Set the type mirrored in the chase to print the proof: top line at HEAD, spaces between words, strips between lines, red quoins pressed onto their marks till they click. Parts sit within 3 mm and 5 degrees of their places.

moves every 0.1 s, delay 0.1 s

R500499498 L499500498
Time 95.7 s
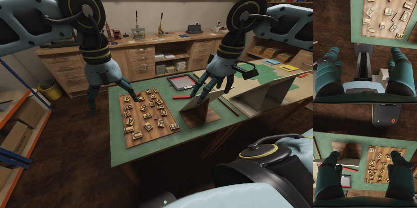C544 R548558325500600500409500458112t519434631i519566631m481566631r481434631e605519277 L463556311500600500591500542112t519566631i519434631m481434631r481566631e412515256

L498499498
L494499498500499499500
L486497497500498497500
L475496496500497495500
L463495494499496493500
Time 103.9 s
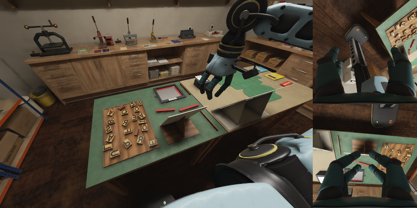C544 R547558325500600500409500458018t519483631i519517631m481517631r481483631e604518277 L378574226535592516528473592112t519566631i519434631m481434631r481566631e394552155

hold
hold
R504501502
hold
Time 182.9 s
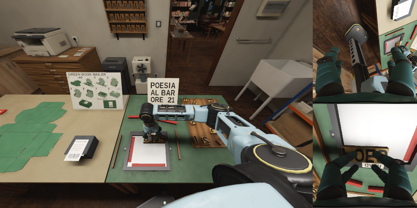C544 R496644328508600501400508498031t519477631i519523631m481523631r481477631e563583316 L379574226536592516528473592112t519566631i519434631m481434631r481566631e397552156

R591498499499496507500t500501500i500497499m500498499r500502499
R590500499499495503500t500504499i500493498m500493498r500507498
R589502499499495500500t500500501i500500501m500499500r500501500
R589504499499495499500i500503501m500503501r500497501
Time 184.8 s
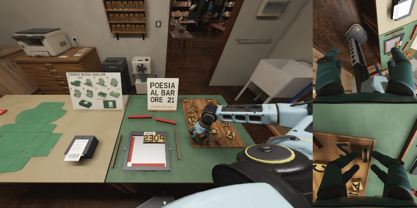C544 R561646328500600500401500487027t519478631i519522631m481522631r481478631e611551287 L379574226536592516528473592112t519566631i519434631m481434631r481566631e396552156

hold
R500507497
R500513494
R500518494
R500517496t500505500i500495500m500496500r500504500
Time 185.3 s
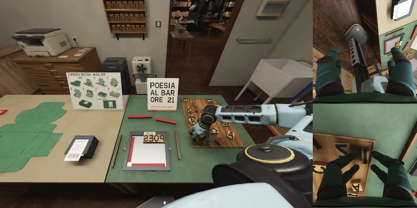C544 R561648328500600500401500487027t519478631i519522631m481522631r481478631e611551287 L379574226536592516528473592112t519566631i519434631m481434631r481566631e396552156

R501513499
R501509499t500505500i500495500r500504500
Rt500505500i500495500m500496500r500504500
Rt500505500i500495500m500496500r500504500
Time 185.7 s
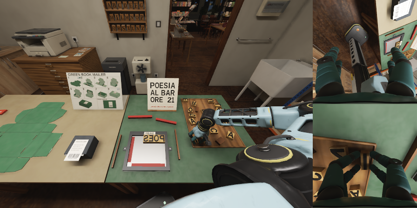C544 R561653327500600500401500487019t519483631i519518631m481518631r481482631e610554289 L379574226536592516528473592112t519566631i519434631m481434631r481566631e396552156

Rt500499500i500500499r500504501
Rt500503499i500496499m500498500r500502500
R500501500t500507497i500490496m500493497r500507497
Rt500511496i500485494m500487495r500513494
Ri500484494m500486494r500514494
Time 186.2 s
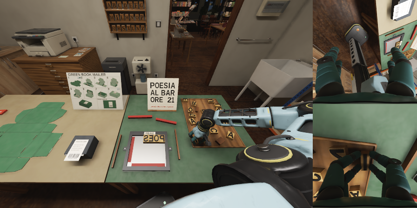C544 R561654327500600500401500487016t519484631i519517631m481517631r481484631e610554289 L379574226536592516528473592112t519566631i519434631m481434631r481566631e396552156

R501497499
R501491499
R501483499m500487495
R500476500
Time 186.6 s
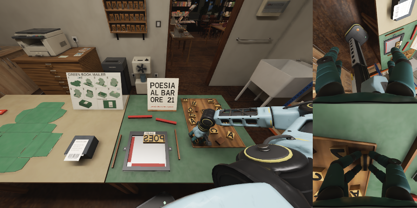C544 R561652327500600500401500487015t519485631i519516631m481516630r481485631e610553288 L379574226536592516528473592112t519566631i519434631m481434631r481566631e396552156

R495476500
R486481500500501500500
R469487500
R446491500500502500500
